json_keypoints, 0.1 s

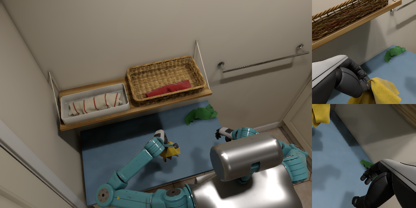R 380 -158 178, 0 0 -100, 95 33 0, 44, tips 15 17 124, 21 76 125, 4 77 125. L 394 176 303, -2 -31 -95, -100 7 0, 0, tips 16 -42 123, 21 -57 125, 5 -55 124. Base. Camera -164 346 1386, 60 -14 -79, -27 -96 -3
{"right": {"points": [379.6, -158.8, 297.7, 349.9, -168.9, 177.6, 410.4, -148.0, 177.9], "thumb": [14.9, 17.5, 123.9], "index": [21.4, 76.4, 125.4], "middle": [3.9, 76.6, 125.4]}, "left": {"points": [396.5, 212.9, 417.2, 384.3, 176.4, 303.1, 404.3, 175.0, 303.2], "thumb": [15.9, -42.0, 122.5], "index": [20.7, -56.5, 124.6], "middle": [4.6, -55.3, 124.3]}, "base": [0.0, 0.0, 0.000]}

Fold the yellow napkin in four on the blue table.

{"right": {"points": [384.4, -162.0, 303.4, 352.6, -163.7, 183.4, 413.1, -142.9, 184.1], "thumb": [15.0, 17.3, 123.9], "index": [21.3, 76.5, 125.4], "middle": [3.9, 76.7, 125.4]}, "left": {"points": [396.6, 212.9, 422.2, 384.3, 176.4, 308.1, 404.3, 175.0, 308.2], "thumb": [20.0, -73.2, 105.4], "index": [19.6, -33.8, 113.4], "middle": [5.2, -45.4, 118.9]}, "base": [0.2, 0.0, 0.000]}
